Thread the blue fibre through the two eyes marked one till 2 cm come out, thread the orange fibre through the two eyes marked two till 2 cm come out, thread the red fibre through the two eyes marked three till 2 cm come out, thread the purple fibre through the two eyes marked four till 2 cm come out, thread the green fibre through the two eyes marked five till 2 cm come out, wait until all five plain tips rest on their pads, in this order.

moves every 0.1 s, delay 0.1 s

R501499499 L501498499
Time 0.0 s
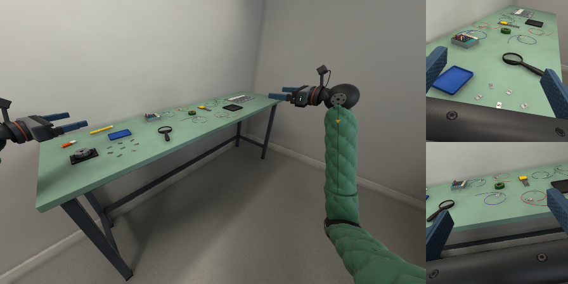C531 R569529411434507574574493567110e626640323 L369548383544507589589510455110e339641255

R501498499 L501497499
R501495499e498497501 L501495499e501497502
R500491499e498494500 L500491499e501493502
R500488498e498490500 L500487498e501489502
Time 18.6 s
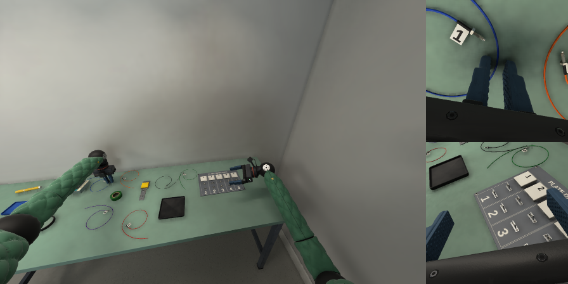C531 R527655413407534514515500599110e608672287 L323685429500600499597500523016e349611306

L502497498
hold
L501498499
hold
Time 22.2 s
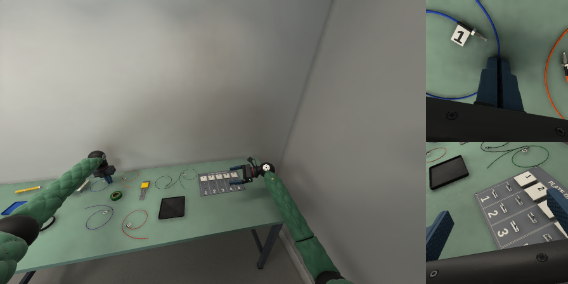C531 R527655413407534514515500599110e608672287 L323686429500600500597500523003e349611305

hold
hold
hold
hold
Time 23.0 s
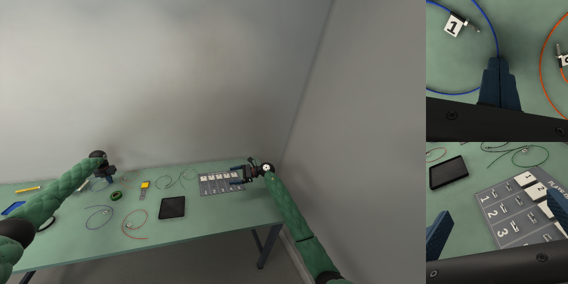C531 R527655413407534514515500599110e608672287 L326684428500600500597500523000e347612302

L529496485
L528501486
L525505488
L520506490500500500514
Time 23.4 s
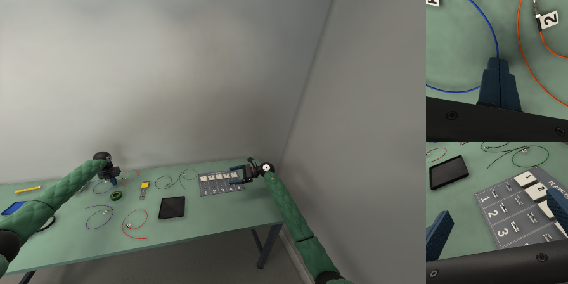C531 R527655413407534514515500599110e608672287 L336683423499600501597500523000e342615295

L511503494
L505500497
hold
hold
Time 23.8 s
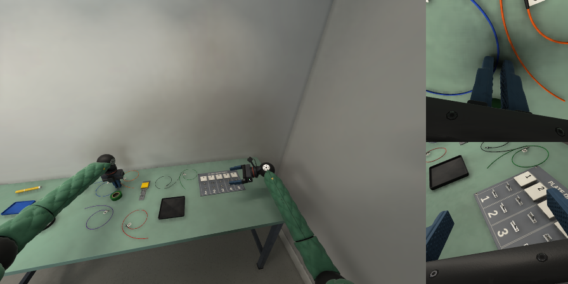C531 R527655413407534514515500599110e608672287 L343685420499600501597500523014e342617292

hold
hold
hold
L501487499
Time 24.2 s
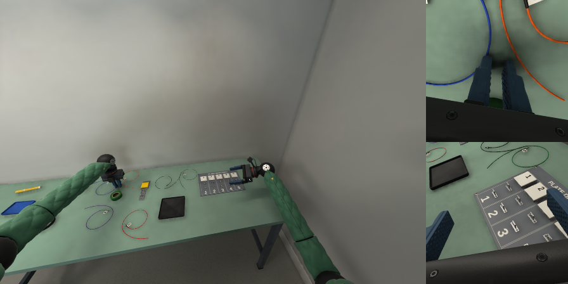C531 R527655413407534514515500599110e608672287 L343685420500600501597500523014e342617292

L500476499500499500540
L498469499503492503540
L497470499505485506540
L495473500506482508540
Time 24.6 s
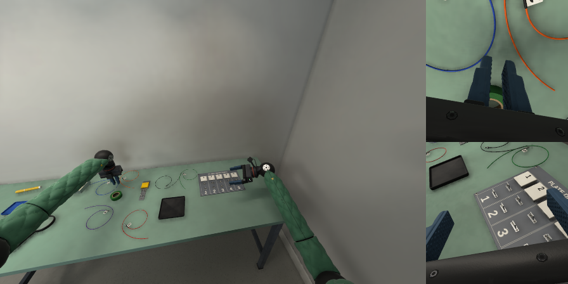C531 R527655413407534514515500599110e608672287 L342677419498600502596502528014e339614291

L493478501508480508540e501502500
L491482501509480508540
L490485500510481509536
L487484501512482509500
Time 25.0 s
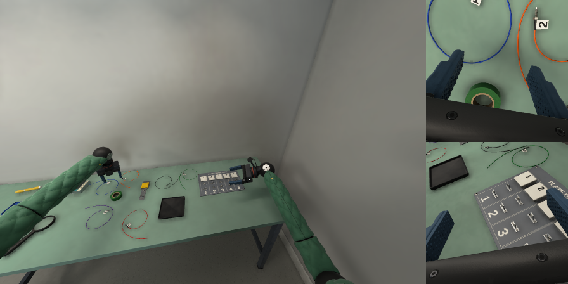C531 R527655413407534514515500599110e608672287 L338667420482598512581507558085e336614287

L486486500513482509500
L484489500513482508500
L484492500514483508500
L483493500514484508500
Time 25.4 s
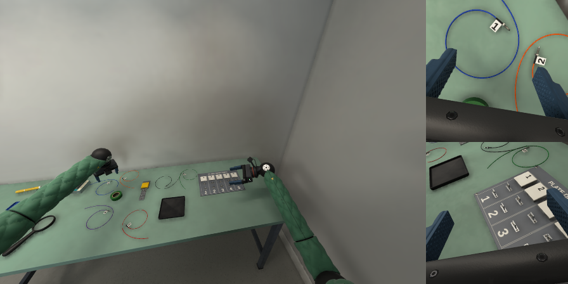C531 R527655413407534514515500599110e608672288 L333663421468592522564504577090e334614282

L482494500515484507500
L482495500516484505500
L482495500517484504500
L481497499517484504500e503507498
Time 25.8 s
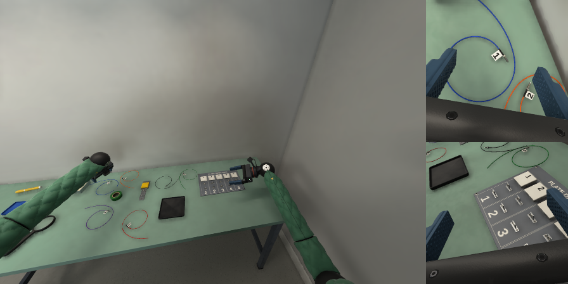C531 R527655413407534514515500599110e608672288 L323661421451581533541488590090e333617278

L479496499516485503500e499498500
L479497499513489502500e498496501
L480497499509493501500
L489497499
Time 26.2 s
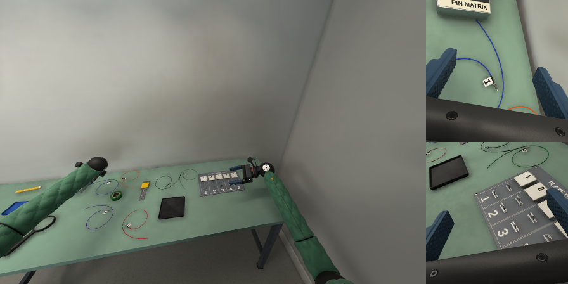C531 R527655413407534514515500599110e608672288 L315661422442572539525470592090e331616274

L497497499501499500500
hold
hold
L502501506499500497460
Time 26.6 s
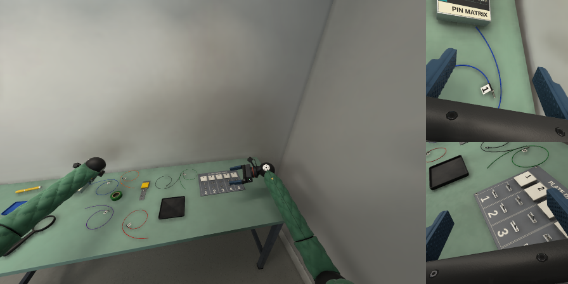C531 R527655413407534514515500599110e608672288 L312661422441571539522467592090e330616274

L503505513497499494460
L504507516495497490460
L504507514494497487460
L504508511494497485460
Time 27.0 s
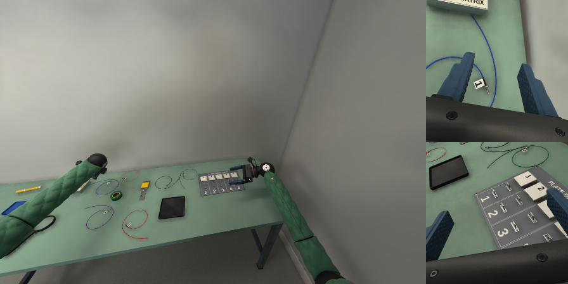C531 R527655413407534514515500599110e608672288 L313663427447577535517470594052e334617281

L505507510493496485500
L505508509493496485500
L505509509493496485500
L505511508492496485500
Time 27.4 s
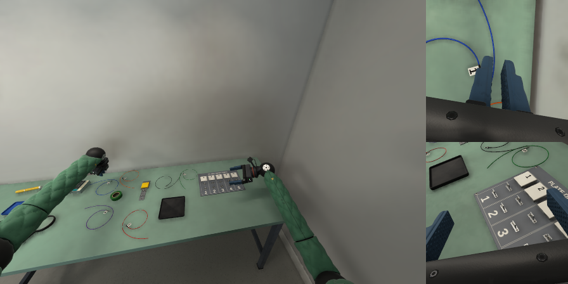C531 R527655413407534514515500599110e608672287 L314669432467592522505478597012e341616291

L505511507492496486500
L505511506492496486500
L505512504492496486500
L505516502493496487500
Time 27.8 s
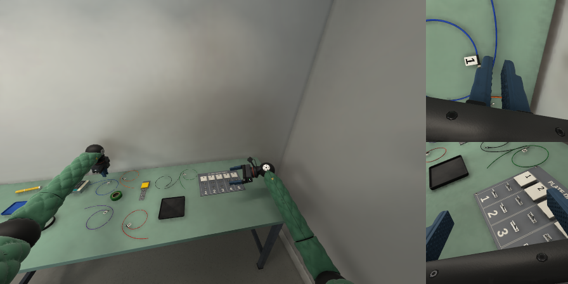C531 R527655413407534514515500599110e608672287 L316675435487599509495491599012e349614304

L505519500494497489500
L505517499496498494500
L503513498
L501508497
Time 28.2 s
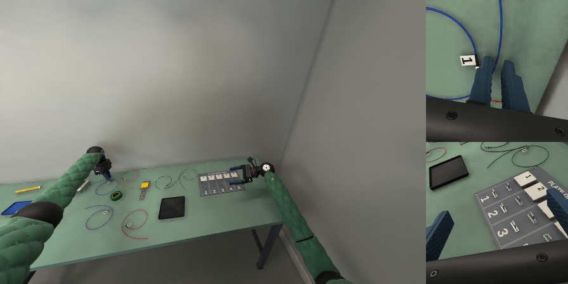C531 R527655413407534514515500599110e608672287 L317682436500600501491499600012e359609316

L501505497500500500500
L502501498
hold
L502498497
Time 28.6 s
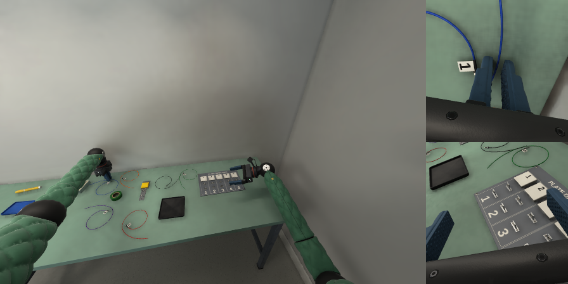C531 R527655413407534514515500599110e608672287 L317686436500600500491500600012e361609318

hold
L502498497500500500497
hold
L502497498
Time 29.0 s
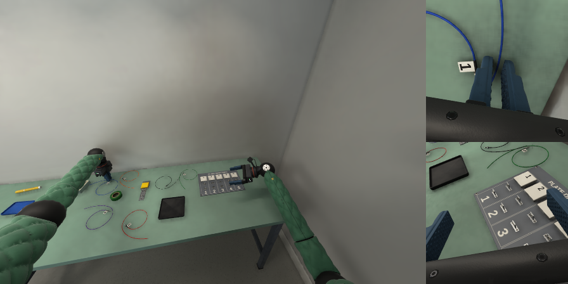C531 R527655413407534514515500599110e608672287 L317686436500600500491500600012e360609317

L502497498501500500497
L502497497
L501497497500500500497
hold
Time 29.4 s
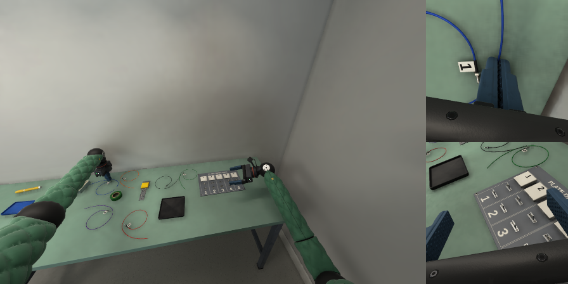C531 R527655413407534514515500599110e608672287 L317686436500600501491499600001e360610317

hold
L502498497
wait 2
L502497497500500500511
hold
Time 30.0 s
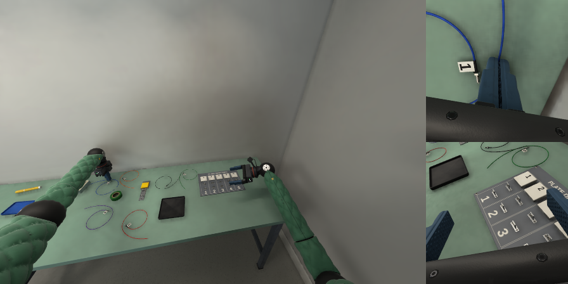C531 R527655413407534514515500599110e608672287 L317686436500600500491500600001e360609317

hold
hold
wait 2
L502498498501499500497
hold
